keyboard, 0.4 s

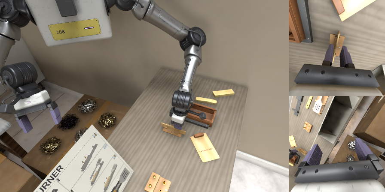R -377 474 379, 21 87 -45, -97 12 -21, 94. L 122 741 550, 0 100 0, -46 0 -89, 22. Base. Camera 811, -5 69 72, 100 7 0

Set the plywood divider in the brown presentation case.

L> a11 f33 w5
